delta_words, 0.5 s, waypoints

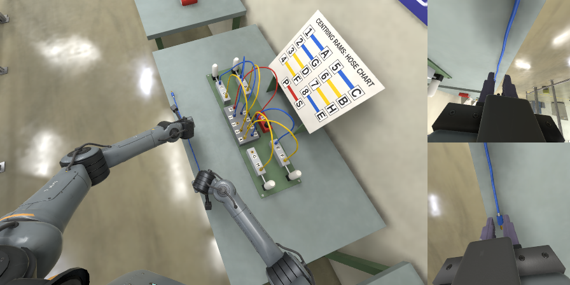R -42 868 135, -5 99 13, 94 0 35, 20. L -160 857 447, -21 79 58, -94 0 -35, 20. Base. Camera 934, 0 93 36, 100 0 0

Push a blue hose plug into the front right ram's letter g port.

R right 2 down 51 near 12 L right 0
